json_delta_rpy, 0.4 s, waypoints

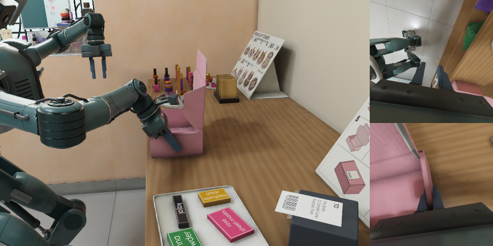R 554 -193 835, 55 -8 -83, -12 -99 1, 9. L 333 257 969, -2 -17 -98, 100 -9 0, 30. Base. Camera 395 -1077 1259, 19 91 -36, 98 -22 -3

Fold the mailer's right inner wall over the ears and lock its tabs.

{"right": {"position": {"x": -0.5, "y": -0.7, "z": -18.2}, "rotation": {"roll": -0.4, "pitch": 0.2, "yaw": 0.0}, "grip": 0.07}, "left": {"position": {"x": 0.2, "y": 0.0, "z": -0.2}}}
